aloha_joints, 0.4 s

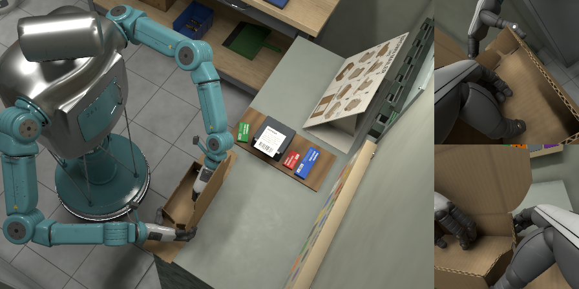R joints 39 45 -33 100 73 -40 43, 573 -156 877, 3 81 -58, 100 -3 1, 96, tips 11 -17 119, 21 112 119, 3 111 123. L joints 116 -1 -141 62 -5 33 110, 587 -34 869, 4 1 -100, -14 99 0, 44, tips 15 -17 125, 21 -76 126, 4 -76 125. Torso joints 238. Base. Camera 815 -506 2209, -19 43 -88, 85 52 8
[2.033, -0.015, -2.460, 1.081, -0.089, 0.584, 1.912, 0.46, 0.015, -0.017, 0.125, 0.021, -0.076, 0.126, 0.004, -0.076, 0.125, 0.675, 0.779, -0.569, 1.743, 1.272, -0.692, 0.746, 1.00, 0.011, -0.017, 0.119, 0.021, 0.112, 0.119, 0.003, 0.111, 0.123, 0.238, 0.000, 0.000, 0.000]

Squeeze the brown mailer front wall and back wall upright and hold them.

[2.085, 0.045, -2.370, 1.137, -0.285, 0.641, 2.055, 0.51, 0.015, -0.018, 0.125, 0.022, -0.089, 0.126, 0.004, -0.075, 0.125, 0.681, 0.769, -0.577, 1.726, 1.293, -0.697, 0.723, 1.00, 0.014, -0.001, 0.124, 0.021, 0.108, 0.120, 0.005, 0.093, 0.126, 0.238, 0.000, 0.000, 0.000]
